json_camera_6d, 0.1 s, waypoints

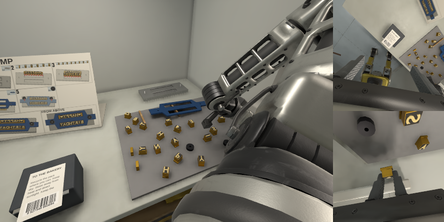R 273 31 524, 69 34 64, -43 -52 74, 21. L -271 -90 127, 0 82 58, 58 -47 67, 110. Base. Head -55 35. Camera 1276, 0 -82 -58
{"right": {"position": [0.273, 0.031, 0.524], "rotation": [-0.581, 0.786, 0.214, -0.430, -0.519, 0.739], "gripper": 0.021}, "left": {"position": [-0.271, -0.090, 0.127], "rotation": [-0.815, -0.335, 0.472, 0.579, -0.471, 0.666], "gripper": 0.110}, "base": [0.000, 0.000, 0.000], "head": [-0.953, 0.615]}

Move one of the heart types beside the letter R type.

{"right": {"position": [0.217, 0.028, 0.544], "rotation": [-0.568, 0.800, 0.193, -0.469, -0.508, 0.723], "gripper": 0.013}, "left": {"position": [-0.270, -0.090, 0.128], "rotation": [-0.815, -0.334, 0.473, 0.579, -0.471, 0.666], "gripper": 0.110}, "base": [0.000, 0.000, 0.001], "head": [-0.949, 0.614]}
